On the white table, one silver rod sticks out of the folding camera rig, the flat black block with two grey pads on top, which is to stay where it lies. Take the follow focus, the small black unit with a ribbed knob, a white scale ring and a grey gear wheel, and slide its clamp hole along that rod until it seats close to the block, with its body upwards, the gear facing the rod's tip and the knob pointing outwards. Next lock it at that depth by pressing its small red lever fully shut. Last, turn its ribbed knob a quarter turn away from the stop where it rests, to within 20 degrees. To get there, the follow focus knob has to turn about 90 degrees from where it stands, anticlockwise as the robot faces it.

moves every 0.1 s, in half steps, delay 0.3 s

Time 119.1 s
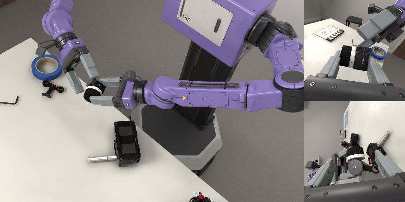C552 R486707426550533420458590511094e469683554 L493712422409536521522499598060e620662397

hold
hold
hold
R506506500498498505500 L500502496500498500500
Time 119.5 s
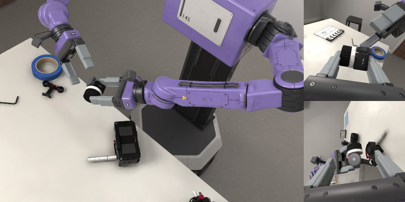C552 R483706430550533420458590511094e469682557 L493712421409536521522499598060e620662397

R515514499498498511500 L498506490499496498500
R526528497495496521500 L496512478500492496500
R535538496493494533500 L493516469500490494500
R543546495491492540500 L490524455500484489500
R547552495491492544500 L488530445501480487500
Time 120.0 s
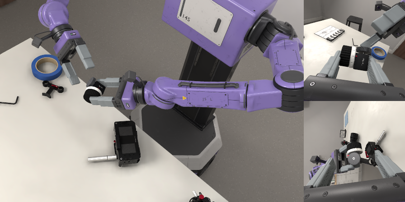C552 R484707430550534420455589510094e469682557 L493713421409537520521499598060e620662397

R552554496491492546500 L485536437501478485500
R552554496491492546500 L486538433501476485500
R551554494490492548500 L485540431501474485500
R551554494492492548500 L485540431501474485500
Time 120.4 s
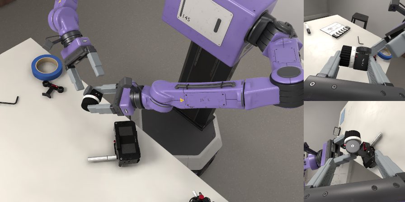C552 R490714429546540420439579504094e469682556 L491716415410541514514498599060e617659398

R551554494490492548500 L485540431501474485500
R549552495491492546500e500452460 L485538431501476485500
R545548496492492541500e502456454 L487534437501476485500
R544542497492490537500 L489532442501480487500
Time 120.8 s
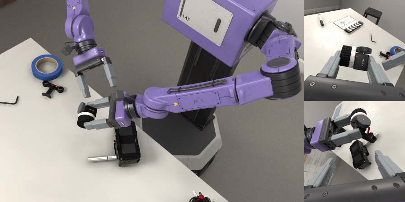C552 R498723428537547420420560498094e469680554 L489723404413549502500497600060e610655402

R540540498494492534500 L492530450500480487500
R541542495492492537500 L491532448500480487500
R543546495492494541500 L491532446500480487500
R542546493491494544500 L489528448500480489500
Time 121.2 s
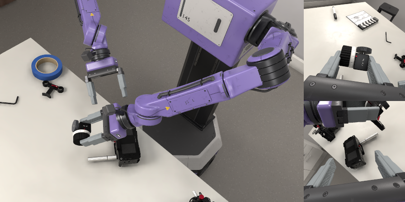C552 R506731427529551419408538491094e469673547 L486729393418557491487496599060e602653407

R540542494490494542500 L491524454501484491500
R534532494491494533500 L494516468502488493500
R524522495494496524500 L496512478500492494500
R514512497
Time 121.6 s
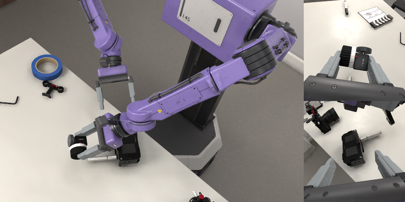C552 R513739426521554418403517486094e469684544 L485735384424562483476497597060e593653412

hold
R503502501499500503500 L501498497500498500500
hold
hold
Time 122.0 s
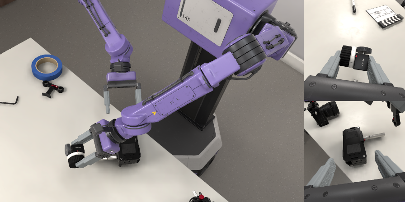C552 R518743425515553417402501483094e469690541 L484737380427565479470498595060e588653416

L501498502
hold
R501504497 L503504501
R503510490 L507510502
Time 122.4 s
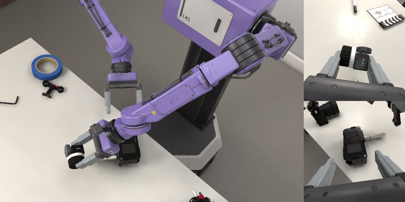C552 R518744425515553417401500483094e469690541 L484737379427565478470498595060e588653417

R504520482 L513522501
R506530470 L520534503
R508536463 L524540502
R509534460 L522540502
R508528465 L518532502
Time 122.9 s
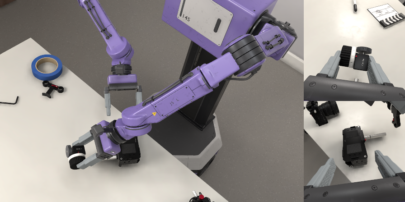C552 R518745424515553417402500483094e470691539 L485740380427565478470498595060e588654416

R505520474 L511522502
R503512486 L507512502
hold
hold
